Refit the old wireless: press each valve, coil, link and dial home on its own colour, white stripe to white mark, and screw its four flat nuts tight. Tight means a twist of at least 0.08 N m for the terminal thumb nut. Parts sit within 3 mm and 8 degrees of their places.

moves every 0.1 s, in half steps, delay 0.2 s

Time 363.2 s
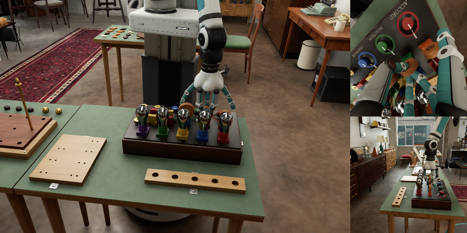C532 R536621458501600501486501401009t500486645i594469643m504510645r495511645l411471645e515472508

R498494501
hold
R498494501
hold
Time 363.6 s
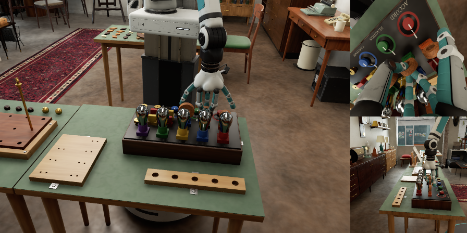C532 R536621458501600501486501401009t500486645i594469643m505511646r495511645l411471645e514472508

hold
Rt500519488m491485489r509486490
R498494501500502500500t500501500m500499500r500499500
Rt500499500m500501500r500501500
R499492503500500500500
R499478503500498500500t500500499m500500499r500500499
R499458503m500501499r500500499
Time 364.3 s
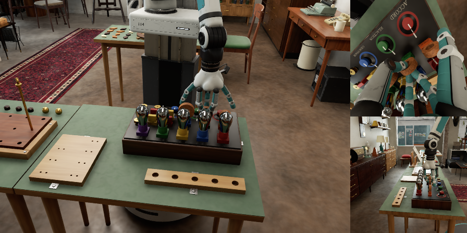C532 R536620458501600501485502401014t500482647i594469643m506512647r494512646l411471645e514471508

R499432503t500497498i501500499m502503499r498503499l498499499
R499414503t500492500i510497494m506508500r494508500l488496494
R497410503t500488501i512496492m509510501r491510501l487495492
R497416503t500487501i512496492m510512501r490511501l487496492
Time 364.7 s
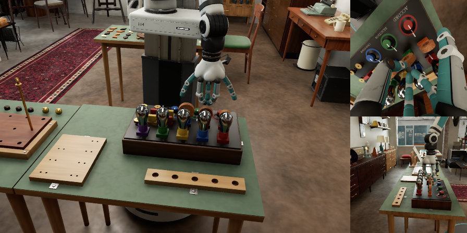C532 R536607458501600501486501401020t500480645i595469642m508514646r492515645l408470644e511464516

R499430503t500487500m510511500r490511501l488496491
R499446503t500487500i504499497m509511500r491511501l489497492
R499470503t500488500i505499496m508510500r492511500l492497493
Ri505499495r494508500l495498496
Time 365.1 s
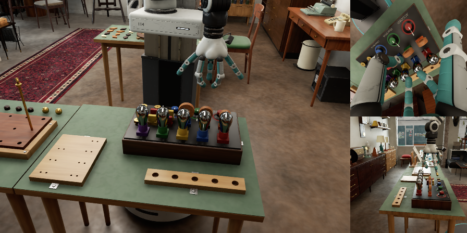C532 R536592458501600501486501401052t500464646i607465635m519527646r481527646l392465634e507457525

Rt500497500
Ri504499496m502502500l497499497
R499498503i502499498l499500498
Ri504498496l499500499
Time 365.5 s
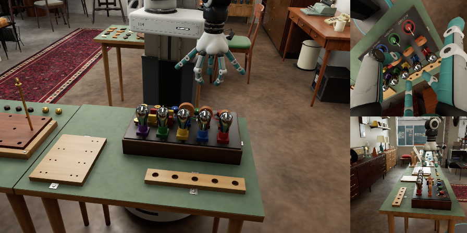C532 R536591458501600501486502401069t500457646i608465633m525534646r475535646l388464630e507457526

Ri502499498
Ri504499496
hold
hold
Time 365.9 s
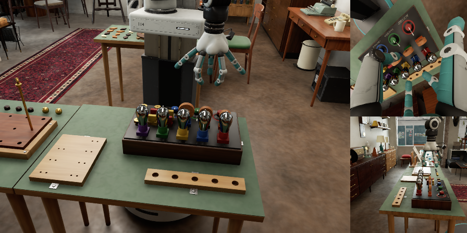C532 R536591458501600502486502401070t500457646i609465633m525535647r475535646l387463629e507457526

Ri502499498
hold
hold
Ri504499496
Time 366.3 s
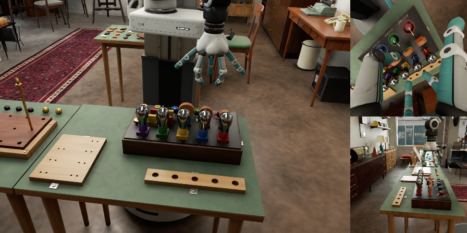C532 R536591458501600502486502401070t500457646i609465633m525535647r475535646l387463629e507457526

hold
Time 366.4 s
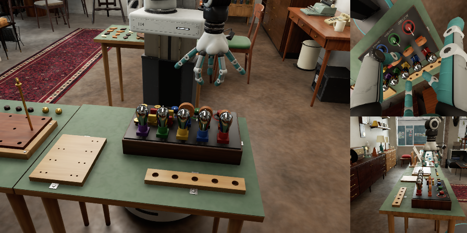C532 R536591458501600502486502401070t500457646i609465633m525535647r475535646l387463629e507457526

hold
Ri502499498
hold
hold
Ri504499496
hold
hold
Ri502499498
hold
hold
Ri504499496
done
